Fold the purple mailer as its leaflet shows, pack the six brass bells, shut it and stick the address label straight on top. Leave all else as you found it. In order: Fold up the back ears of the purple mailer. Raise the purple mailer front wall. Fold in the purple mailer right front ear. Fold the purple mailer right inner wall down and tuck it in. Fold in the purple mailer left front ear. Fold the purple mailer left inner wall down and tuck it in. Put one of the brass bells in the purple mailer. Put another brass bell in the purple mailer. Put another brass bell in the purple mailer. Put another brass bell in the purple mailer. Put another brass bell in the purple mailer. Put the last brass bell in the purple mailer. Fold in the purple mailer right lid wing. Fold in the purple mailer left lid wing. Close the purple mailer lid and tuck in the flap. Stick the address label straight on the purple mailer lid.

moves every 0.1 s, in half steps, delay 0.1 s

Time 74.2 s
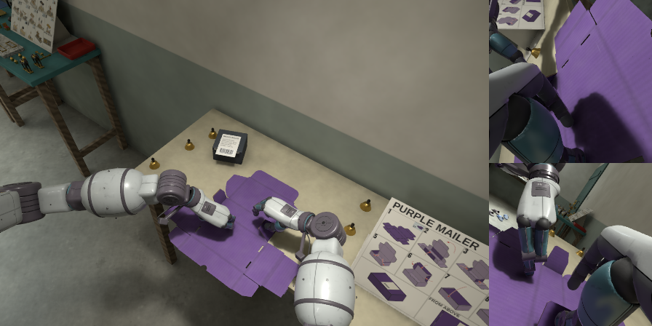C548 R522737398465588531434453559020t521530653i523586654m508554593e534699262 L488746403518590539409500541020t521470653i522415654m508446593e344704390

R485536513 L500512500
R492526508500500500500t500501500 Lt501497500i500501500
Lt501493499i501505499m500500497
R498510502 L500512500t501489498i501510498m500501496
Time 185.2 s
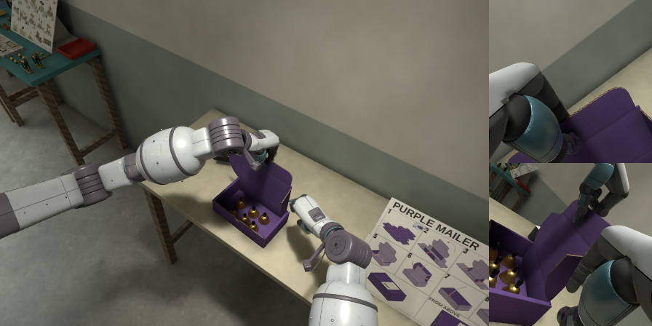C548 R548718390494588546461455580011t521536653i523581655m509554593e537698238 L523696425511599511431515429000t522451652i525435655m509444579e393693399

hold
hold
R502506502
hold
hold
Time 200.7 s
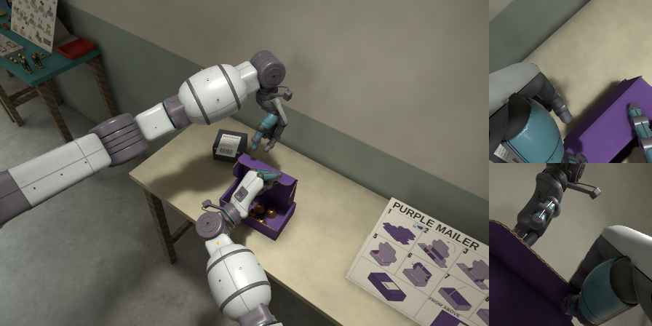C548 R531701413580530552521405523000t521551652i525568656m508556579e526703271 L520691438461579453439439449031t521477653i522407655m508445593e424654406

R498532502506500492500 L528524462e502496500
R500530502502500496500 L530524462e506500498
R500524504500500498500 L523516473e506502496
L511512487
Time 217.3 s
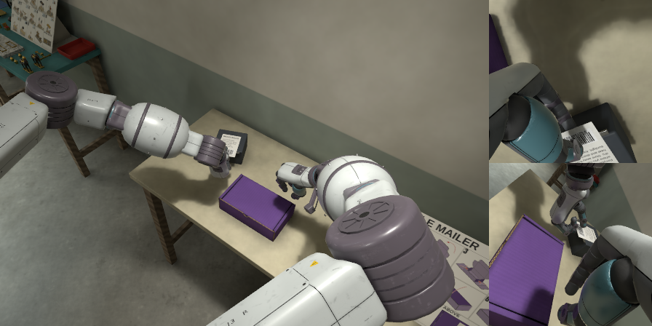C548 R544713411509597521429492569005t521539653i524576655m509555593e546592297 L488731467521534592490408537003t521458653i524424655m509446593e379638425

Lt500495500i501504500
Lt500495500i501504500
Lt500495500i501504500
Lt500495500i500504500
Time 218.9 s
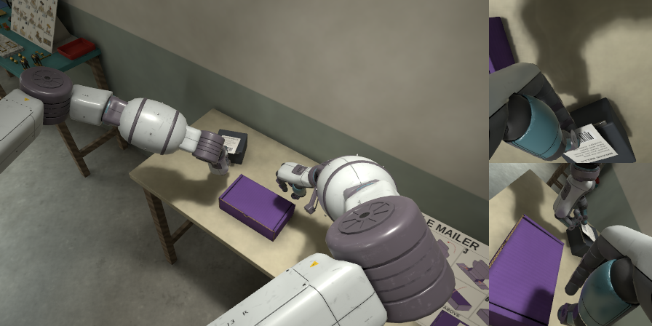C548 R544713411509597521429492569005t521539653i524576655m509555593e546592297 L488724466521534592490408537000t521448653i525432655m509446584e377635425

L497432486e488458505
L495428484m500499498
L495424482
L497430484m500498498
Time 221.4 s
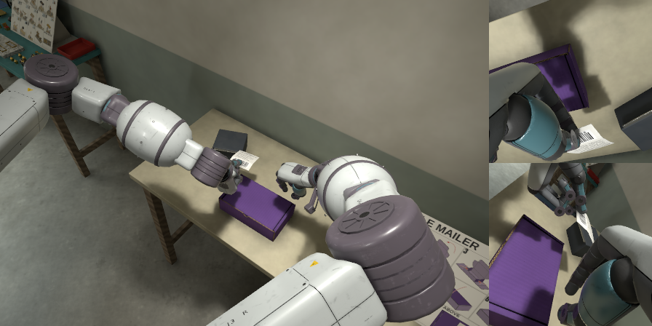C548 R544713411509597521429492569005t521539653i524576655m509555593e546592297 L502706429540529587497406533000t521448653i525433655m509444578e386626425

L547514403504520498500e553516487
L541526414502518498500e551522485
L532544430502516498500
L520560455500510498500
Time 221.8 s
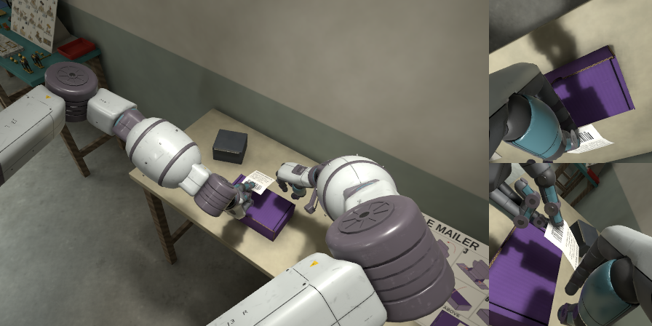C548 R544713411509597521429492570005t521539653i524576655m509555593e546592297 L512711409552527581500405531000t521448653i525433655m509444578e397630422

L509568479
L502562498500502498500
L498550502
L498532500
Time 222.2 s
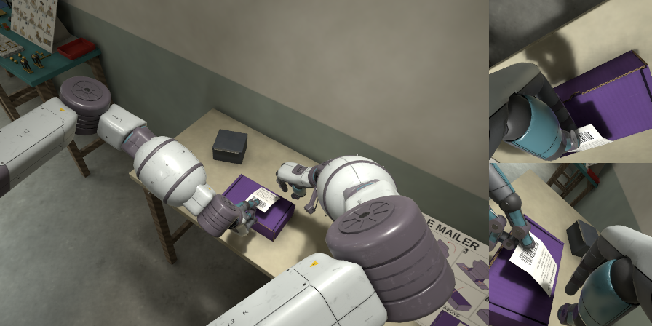C548 R544713411509597521429492569005t521539653i524576655m509555593e546592297 L515725403556526579500405531000t521448653i525433655m509444578e402640419

hold
hold
hold
L500502500
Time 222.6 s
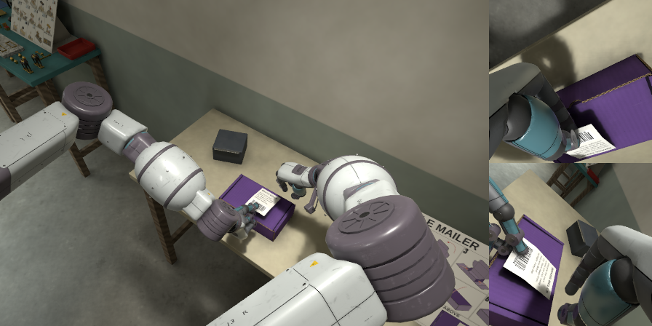C548 R544713411509597521429492570005t521539653i524576655m509555593e546592297 L515727403556526579500405531000t521448653i525433655m509444578e402641419

hold
hold
L500502502
hold
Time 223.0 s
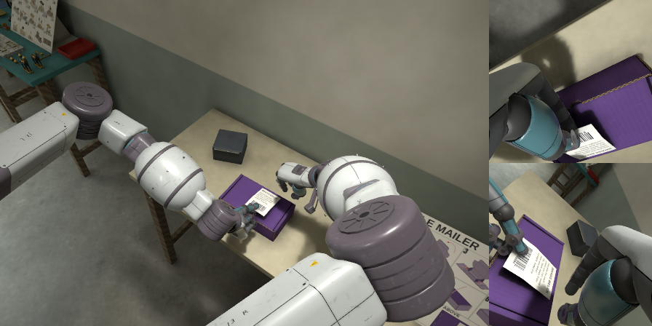C548 R544713411509597521429492570005t521539653i524576655m509555593e546592297 L515728403556526579500405531000t521448653i525433655m509444578e402642419

hold
hold
R471518514498494498500e493514518
R441534527496488494500e484526537 L498500502500498500500
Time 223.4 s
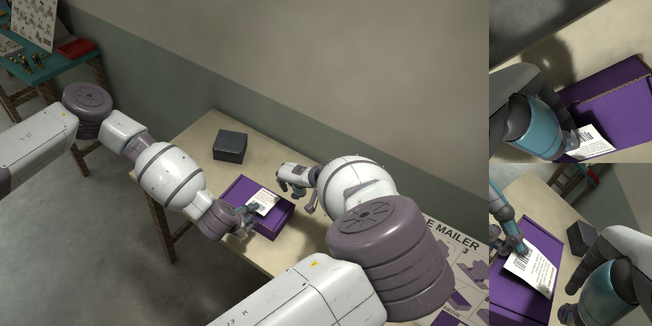C548 R544713411509597521429492569005t521539653i524576655m509555593e546592297 L515728403556526579500405531000t521448653i525433655m509444578e402642419

R424546534494486492500e478534547
R432540536494488492500e478532543 L498500504500498500500
R447542523494492494500e486536533 Lt503487495
R469540512498494496500e495536518
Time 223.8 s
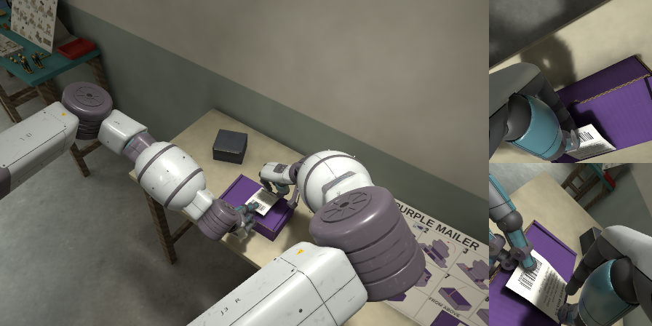C548 R531721417511598518422498563005t521539653i524576655m509555593e542598306 L515728404555526579500405531000t521448653i525433655m509444578e402641419

R486536503500498498500e506538502 L502500500
R494536498e510542497 L502504500
R498536496e514544491 L500506500
R500532498e511540489 L500504500
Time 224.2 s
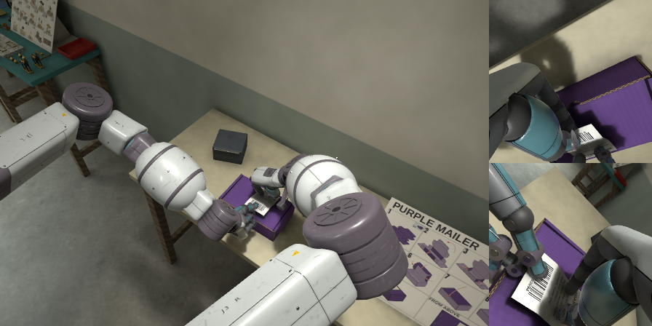C548 R526729418513598516421500561005t521539653i524576655m509555593e542606308 L515729404555526579500405531000t522448653i525433655m509444578e402642419

R502526496i500501500e508530494
R502526496i500502500
hold
hold
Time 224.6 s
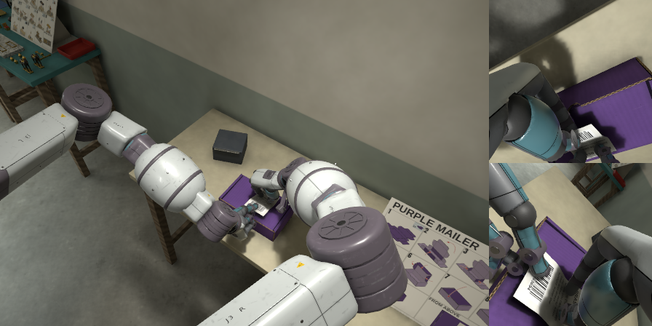C548 R526730418512598518421499562005t521540653i524575655m509555593e544611306 L515729404555526579500405531000t522448653i525433654m509444578e402642419

R500520496t501500500i500502501 L502498504t502489497i501509497
R500516494 L502496506t501496499i501503499
R500516494498498500500 L504494506t500501500i500499500
L504492506
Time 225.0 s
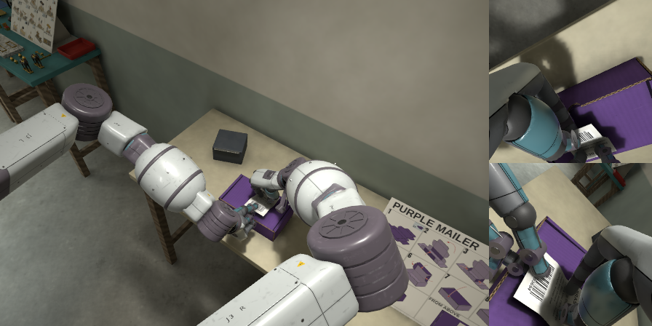C548 R526730418513598517421499562005t521540653i524576655m509555593e544610306 L515729404555526579500405531000t522448653i525433655m509444578e402642419

R496516492i500502501 L504492506t500501500i500499500
R493516488i500503501 Lt500501500
R491516484 L504498504t500503500i499497500
R491516484 L502500504t500509500i498492500m500502503
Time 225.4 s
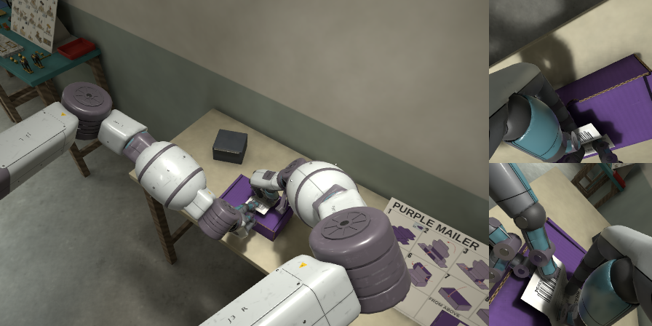C548 R525730418512598518421499562005t521540653i524576655m509555593e545610305 L515728405555526579500405531000t521450653i525431655m509444578e402641419

R491516484 Lt500509500i498490500m500500505
R491516486 L502500502i498490500m500501506
R491516488t503499500 Li498490500m500503507
Li498490501m500502506
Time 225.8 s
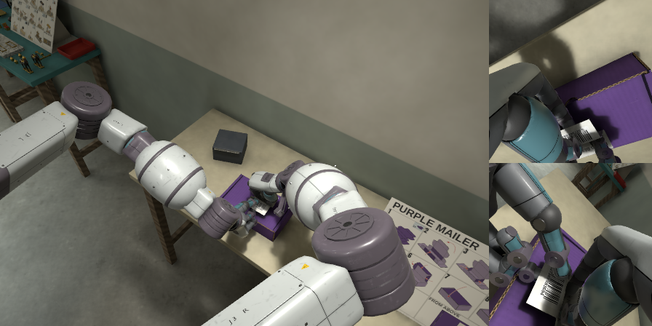C548 R524730416513598518421499562005t520540653i524576655m509555593e545609304 L515727405555526579500405531003t521459653i524426653m509445584e402641419

L502504500i498490502m500501505
Rt503499501 L500504498i498489502
L498506492i498489502m500500503
L493506488i498490502m500499502
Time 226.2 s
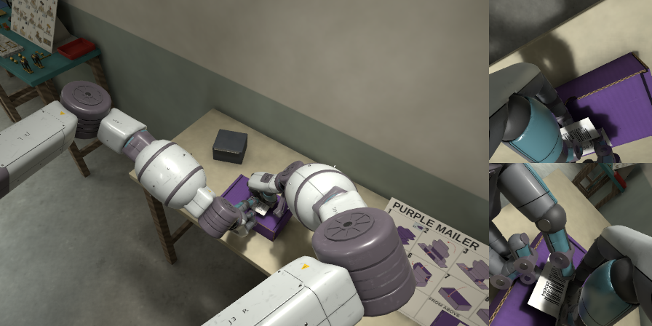C548 R524730415513598518421499562005t520540653i524576655m509555593e545608304 L515726405555526579500405531004t521459653i524424654m509447590e402641419

L489506483i498490502m500499502
Rt504499500 L487506479i498490502e502500500
L485506477i498491502m500499501
R498516494 L485506475
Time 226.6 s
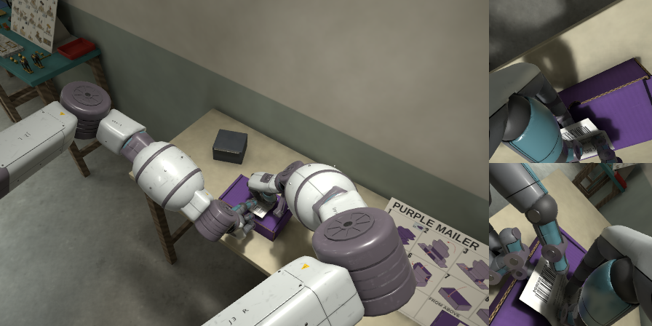C548 R524730415513598518421499561005t520540653i524576655m509555593e545608304 L513726402555526579500405531005t521459653i523422655m509446592e401641419

Rt503499501 L481502475i499496501
L481500473i499498501
L485502477i500500501
Rt500499500 L491502484i500502500
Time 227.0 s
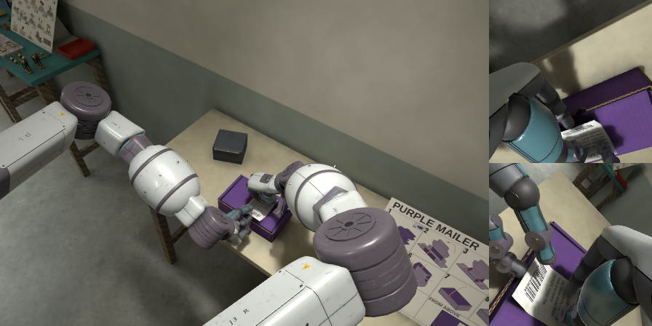C548 R523730414512598517421499561005t524540654i524576655m509555593e545608304 L510726397555525580499405530009t521460653i522416657m509446593e401642419

Li500503499
Rt497499500i499502500 Li500504498
Rt496500500 L496500492i501505498
Rt496500500 L502500500i501504499
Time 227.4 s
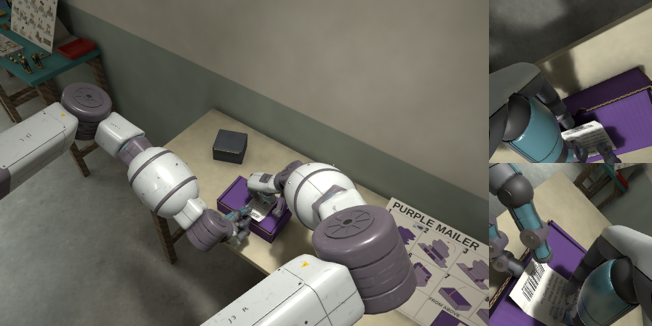C548 R523730415512598516421500561005t525540653i524576655m509555593e545607304 L509727396555524580499405530007t521460653i523418656m509445593e401642419

R506516504t496499500i499502500 L511502515i500503500
R506516506t496499500 L511504515i500503500
R511516509 L507504512i500502500
R511516511t498500500 L506504508
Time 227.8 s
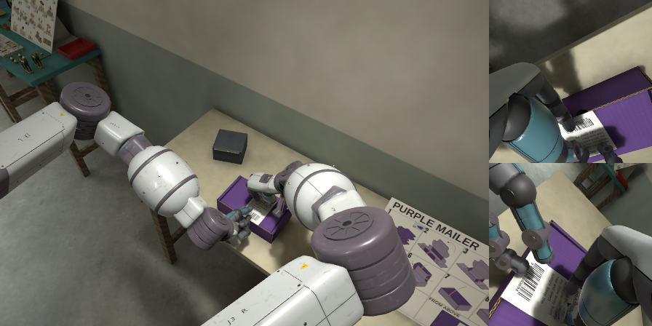C548 R523730415512598517421499561005t522540653i524577654m509555593e545608304 L510726397555525579499405531005t521460653i523423655m509445593e401642419

R511516511t500504499i500498499m500500498 L507504510
R511516511t501507498i501495499m500499496 L509502510
R513514511t501509498i501493499 L509502512
R511514511t501509498i501492498m500500496 L509504512
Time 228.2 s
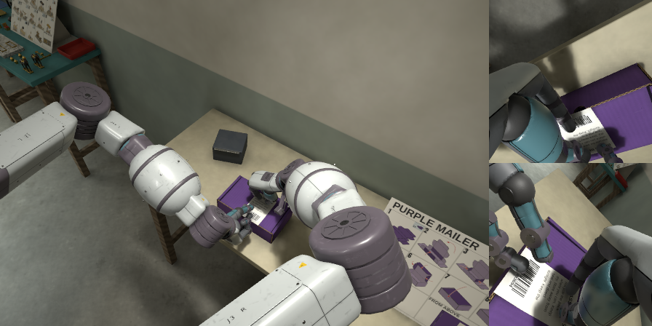C548 R524731417512598517421499561001t521543652i524574653m509555591e545609305 L511726399555525580499405531005t521460653i524424655m509445593e401641419

R511514509t501505499m500500496 L507504510
Rt499491502i498509503m500500503 L506502506
R506512500t499488503i498511504m500500503 L504502504
Rt499486503i498513504 L502504504
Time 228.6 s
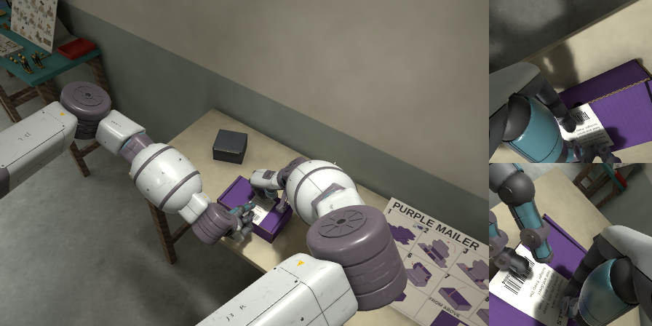C548 R525731418512598517421499561000t522550651i525568652m509554588e544611306 L512726400555526579499405531005t521460653i524424655m509445593e401641419

Rt500489502i498513503m500500503
Rt500491502i498514503
Rt500492502i497514503m500500502
Ri497515503
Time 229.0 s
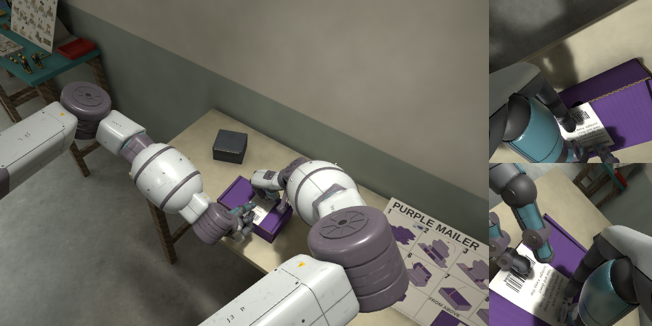C548 R526730418512598517421500561002t521540653i525571654m509554593e544610306 L512726400555526579500405531005t521460653i524424655m509445593e401641419

Ri498514503
Ri498512502 L502504504
Rt500497500
Rt501499500
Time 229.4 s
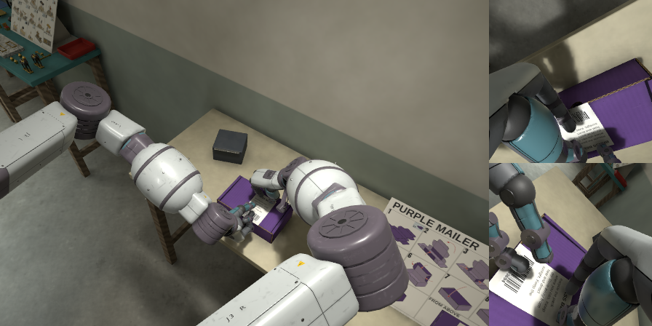C548 R526730418513598517421500561009t521536654i523577655m509554593e544610306 L512727401555526579500405531005t521460653i524424655m509445593e401641419

hold
Rt501500500
Rt501501500
R500506500t501505500i500498501 L492502494t500503500i500498500
R500484500t501507499i501495500 L477500477
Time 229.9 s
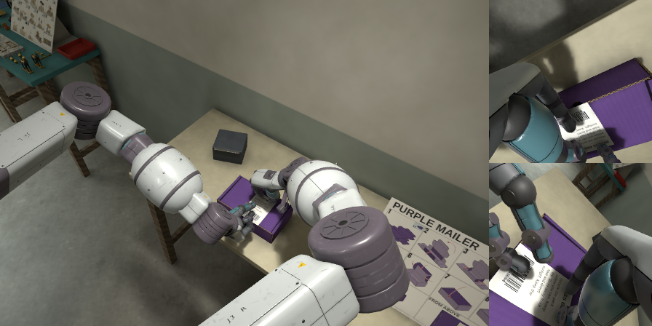C548 R526730418512598517421499561009t521536654i523578655m509554593e544610306 L512727401555526579500405531005t521460653i524424655m509445593e401641419

R503472490504498508500t500507499i501493499 L466500470496500502500t500502500i500498500
R510472471513496519500t500506499i501491499 L465500474490500507500e488488505
R518490453518494529500t500504500 L473510487485502513500
R521500449520494535500t500503500i501495500 L488520505479502517500
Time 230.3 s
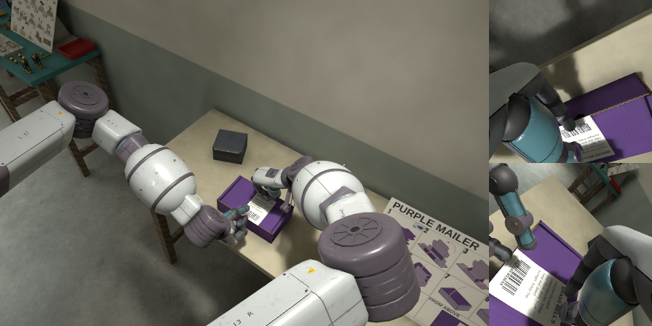C548 R526726416507598521420493560000t521544653i524571655m509554593e549611299 L506727396555529578501406534008t521462653i524422655m509445593e399641420

R523502451520494537500t500503500i501496500 L495526520473502519500
R520504455522492537500t500504500 L493526528471502522500
R518502455522492535500t500504500i500498500 L493520522477504515500
R518504453522494535500t500504500
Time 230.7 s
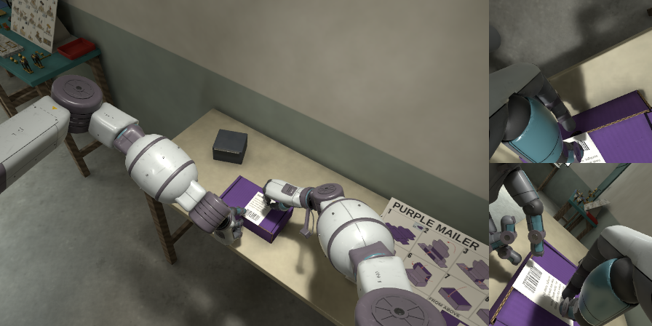C548 R530725406482592534423466553000t522547653i525566656m509554593e558630279 L504732398551549571514414549008t521462653i524422655m509445593e395637422

R516510459518496529500t500507498i501492497m500500499 L498504502496500502500
R510522471513496521500t500503499i500496499m500500496
R505530488t500502499i500499500
R502536496502498506500i500501500m500500499
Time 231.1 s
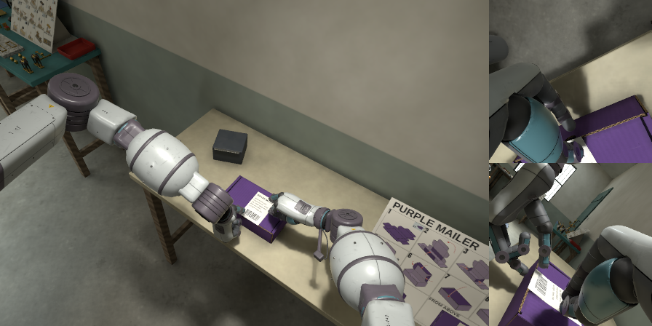C548 R532726399464582544429445545000t521547654i525563655m509554592e559645269 L503733399550554568517417554008t521462653i524422655m509445593e394637422

R498526502t500505499i500498500
R496514500t500505499i501496499m500500499
R498508498t501508498i502490497m500500497
Rt502516494i503481493
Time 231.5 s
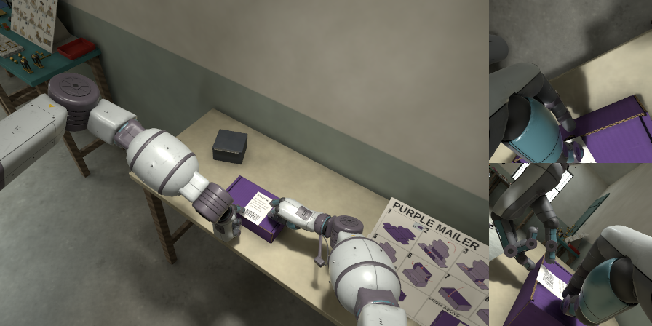C548 R532731398462581545430443544000t521551653i525566656m509554590e558649269 L503733399550554568517417554008t521462653i524422655m509445593e394637422

Rt503518492i503479491m500500496
Rt503513495i504484494m500500496
Rt502509496i503488496m500500496 L500500500
Rt501501499i501496499m500500496 L500498498
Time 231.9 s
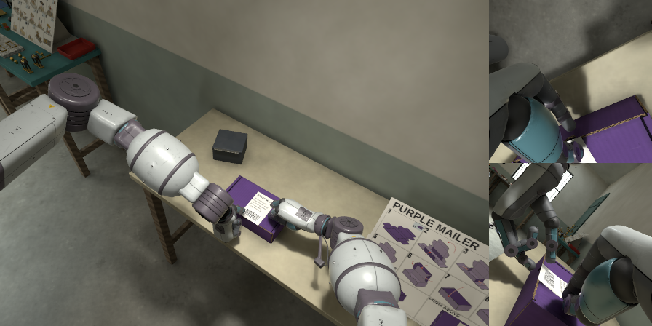C548 R532731398462581544430443544000t520552652i525565655m509554585e558649269 L503734399550554568517417554008t521462653i524422655m509445593e394637422

Rt501498499i499499499m500500496
Rm500501498
Rt501499500m500501501
Rt502511496i502486495m500500503
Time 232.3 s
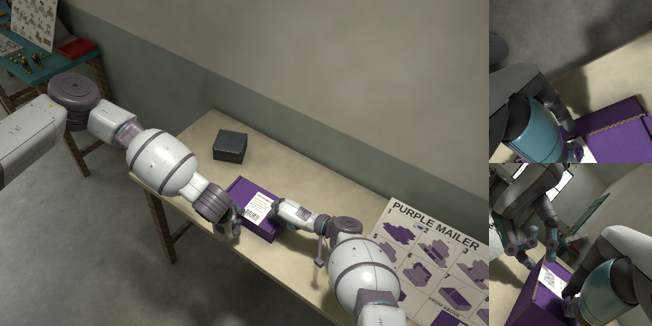C548 R532731398462581544430443544000t520551651i526566655m509555581e558649270 L503733399550554568517417554008t521462653i524422655m509445593e394637422

Rt504523490i505473488
Rt504527487i506470485m500500498 L506500504
Rt504520491i505479490m500500496 L510500507
Rt504512494i505486494 L510500507
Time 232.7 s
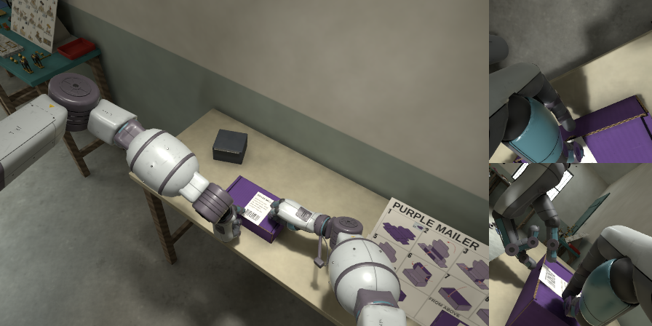C548 R532731398462581544430443544000t518552650i525564654m509555583e558649269 L503733399550554568517417554008t521462653i524422655m509445593e395637422

Rt503504498i504494498m500500497 L508498508
Rt502497500i502501501m500501497 L504494506
Rt500495501i497504502m500501498 L502492504
Rt499487502i497507502m500499515 L502492502
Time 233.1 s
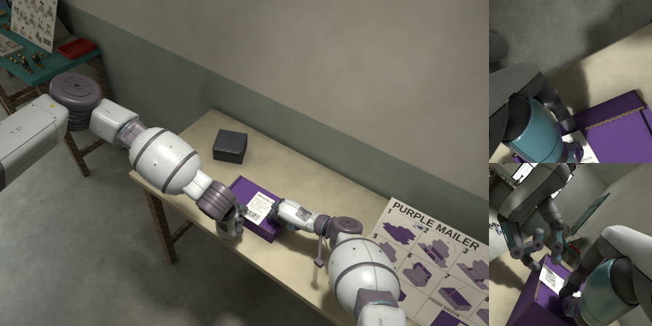C548 R532731398462581544430443544000t520551650i529565655m509555578e558649270 L505733401550554568517417554009t521462653i524421655m509445593e395636422

Rt500490502i499505501 L502492502
Ri499502500 L502492502
Rt500492502i499498499 L502492502
R502506500t500493502
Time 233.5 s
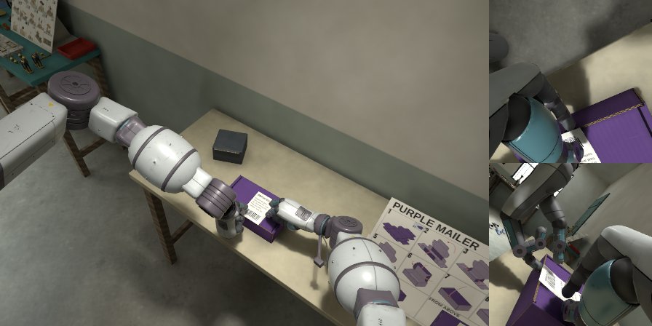C548 R531731398461581544430443544000t520547650i527570656m509554592e558649270 L505731401550554568517417554009t521462653i523421655m509445593e395635422

Rt501493503i500498500 Li499502499
Rt501490503i500499500
Rt502503499i502485494m500500498 Li500501500
Rt503517494i504471487m500499496
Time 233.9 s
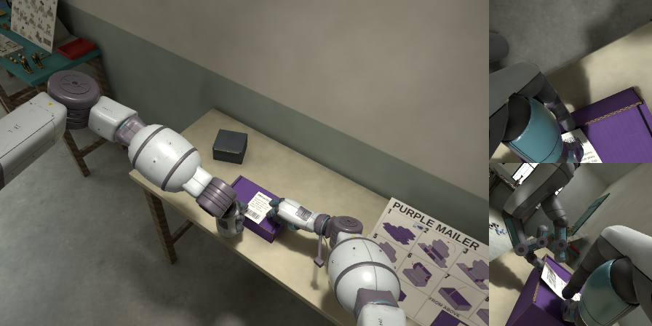C548 R532731398461581544430443544000t520547650i526569656m509554593e558649270 L506730401550554568517417554008t521462653i523422654m509445593e395635422

Rt505527488i506468482 Li500499500
R500508500t504523491i505475486m500500496 L502496500
R500508500t504514494i505482491m500500496 L504492502
R500508500t503506498i503489495m500500496 L504492502
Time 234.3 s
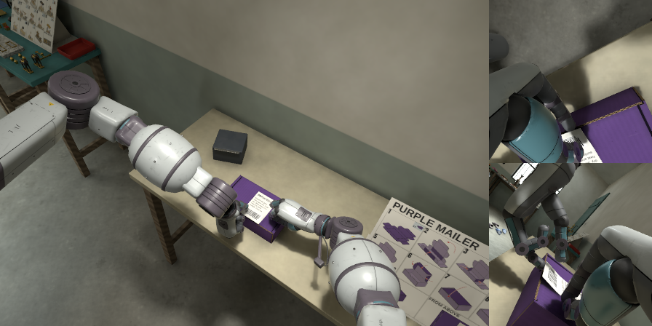C548 R532731398461581544430443544000t519550649i526561654m509553588e558649270 L506730401550554568517417554008t521462653i523422655m509445593e395635422

Rt502498500i502496498m500500496 L502494504
Rt502490502i502503501m500500496 L504492506
Rm500500496 L504492508
R500508500t502498500i501494498m500501498 L506496506
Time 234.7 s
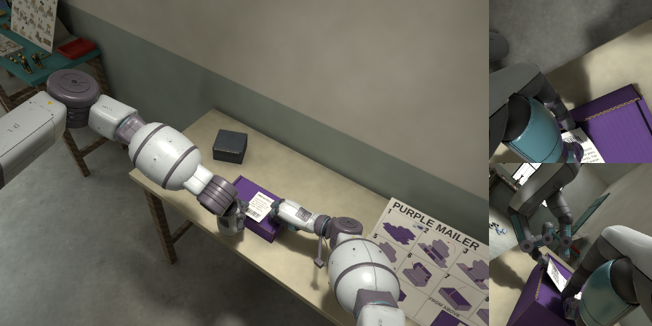C548 R532732398462581544430443544000t519549648i527564655m509554582e558649270 L507728402550554568517417554008t521462653i523422654m509445593e395634422

Rt503511496i503479491m500501500 L506498506
Rt505522491i506470484m500501500 L506498506
Rt504519491i508473485m500501499 L506498508
Rt504512495i506481491m500500497 L504500508
